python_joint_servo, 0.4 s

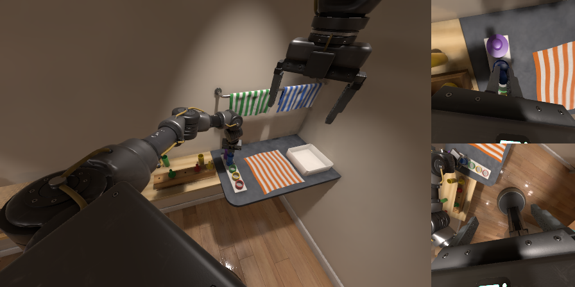R joints 144 -14 -110 66 -84 61 164, 453 56 618, 0 0 -100, 0 -100 0, 110. L joints 74 24 -93 53 -65 -18 144, 676 316 121, 23 12 -97, 47 -88 0, 15. Torso joints 879. Base. Head 35 44. Camera 118 47 779, 60 41 -69, 57 -82 0
right.servo_j([2.510, -0.252, -1.925, 1.158, -1.474, 1.063, 2.858])
right.gripper.move(0.110)
left.servo_j([1.296, 0.424, -1.623, 0.926, -1.135, -0.319, 2.519])
left.gripper.move(0.015)
torso.move(0.879)
base.move(0.000, 0.000, 0.000)
head.move(0.603, 0.761)

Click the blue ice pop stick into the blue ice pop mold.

right.servo_j([2.511, -0.254, -1.927, 1.156, -1.474, 1.065, 2.856])
left.servo_j([1.309, 0.432, -1.612, 0.945, -1.158, -0.322, 2.529])
left.gripper.move(0.000)
